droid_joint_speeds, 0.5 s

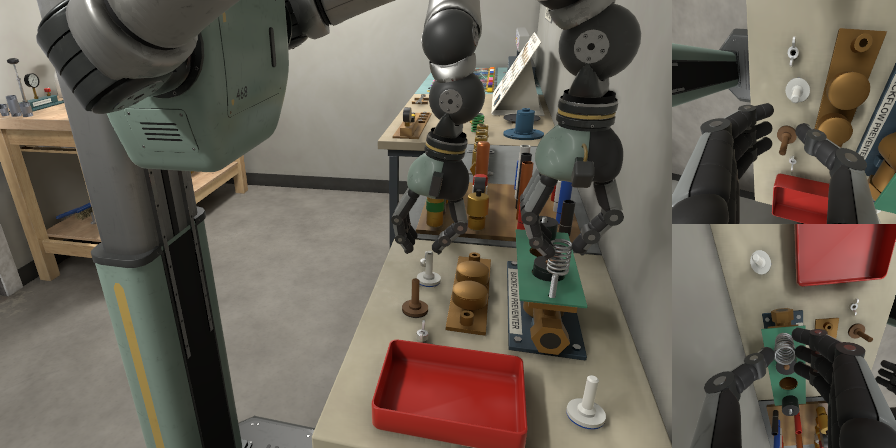R joints 119 15 -126 88 -63 30 -19, 582 -105 172, -2 1 -100, -100 0 2, 23, tips 0 -20 145, 23 18 146, 0 20 147, -23 18 146. L joints 110 11 -116 112 -61 20 9, 395 14 94, -17 0 -99, 99 0 -17, 27, tips 0 23 145, 23 -21 147, 0 -21 147, -23 -21 147. Torso joints 763. Base. Camera 483 -725 468, -28 86 -42, 96 28 -5

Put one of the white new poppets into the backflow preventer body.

[0.00, 0.00, 0.00, 0.00, 0.00, 0.00, 0.00, 0.93, 0.000, 0.000, 0.000, 0.000, 0.000, 0.000, 0.000, 0.000, 0.000, 0.000, 0.000, 0.000, 0.02, 0.11, -0.04, 0.06, -0.01, -0.01, -0.07, 0.79, 0.000, 0.000, 0.000, 0.000, 0.000, 0.000, 0.000, 0.000, 0.000, 0.000, 0.000, 0.000, 0.000, 0.000, 0.000, 0.000]
